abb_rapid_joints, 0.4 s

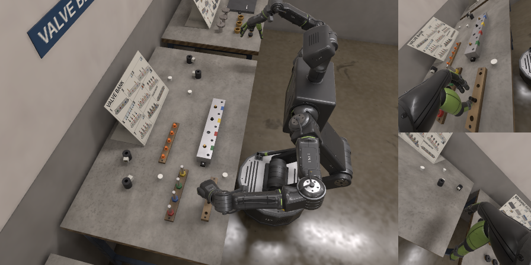R joints 108 105 -78 118 -89 83 -167, 333 -470 219, -1 -1 -100, 100 0 -1, 96, tips 15 -12 123, 23 106 124, 6 106 125, -10 40 66, -21 39 60. L joints 49 99 -58 86 135 -66 -74, 363 520 88, 4 -3 -100, -64 77 -5, 25, tips 15 -27 124, 24 -66 125, 6 -67 125, -10 -40 66, -21 -39 59. Torso joints 350. Base. Camera 281 1034 1212, 15 -59 -80, -97 -24 -1
T_ROB_R: MoveAbsJ [108.1,104.9,-77.6,117.5,-88.6,83.0,-167.1], vmax, fine, tool0;
T_ROB_R: g_MoveTo 96.0;
T_ROB_R: Set_thumb [15.1,-12.3,123.0];
T_ROB_R: Set_index [23.2,105.5,124.3];
T_ROB_R: Set_middle [6.1,106.3,125.3];
T_ROB_R: Set_ring [-10.1,40.1,66.3];
T_ROB_R: Set_little [-21.3,39.2,60.0];
T_ROB_L: MoveAbsJ [49.1,99.0,-58.0,85.6,134.9,-66.1,-73.7], vmax, fine, tool0;
T_ROB_L: g_MoveTo 24.7;
T_ROB_L: Set_thumb [14.9,-26.7,124.4];
T_ROB_L: Set_index [23.9,-66.0,125.2];
T_ROB_L: Set_middle [5.7,-66.8,125.2];
T_ROB_L: Set_ring [-9.8,-40.0,66.1];
T_ROB_L: Set_little [-21.2,-39.0,59.5];
Set_torso [349.5];
Set_base [0.0,0.0,0.0];

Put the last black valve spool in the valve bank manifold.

T_ROB_R: Set_thumb [14.9,-12.0,123.1];
T_ROB_R: Set_index [22.6,105.6,124.3];
T_ROB_R: Set_middle [5.4,106.3,125.3];
T_ROB_R: Set_ring [-10.1,40.3,66.2];
T_ROB_R: Set_little [-21.1,39.3,60.0];
T_ROB_L: MoveAbsJ [48.9,98.8,-58.1,85.2,134.5,-66.3,-74.0], vmax, fine, tool0;
T_ROB_L: g_MoveTo 24.5;
T_ROB_L: Set_thumb [14.8,-26.9,124.3];
T_ROB_L: Set_ring [-9.9,-40.4,65.5];
T_ROB_L: Set_little [-21.0,-38.9,59.5];
Set_base [0.0,-0.2,0.0];
